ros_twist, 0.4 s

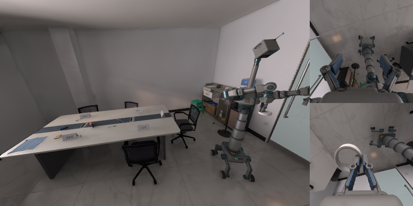R 502 -191 573, -1 0 -100, -100 0 1, 6. L 509 148 628, 0 0 -100, 0 -100 0, 96. Base. Camera 1489 -995 1026, -92 -16 -36, -15 99 -6

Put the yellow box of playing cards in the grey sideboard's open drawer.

right_twist: {linear: {x: 0.000, y: 0.002, z: 0.000}, angular: {x: -0.01, y: 0.00, z: 0.00}}
right_gripper: {position: 0.000}
left_twist: {linear: {x: 0.001, y: 0.001, z: 0.000}, angular: {x: 0.00, y: 0.00, z: 0.00}}
left_gripper: {position: 0.096}
cmd_vel: {linear: {x: 0.285, y: -0.071}, angular: {z: -0.367}}
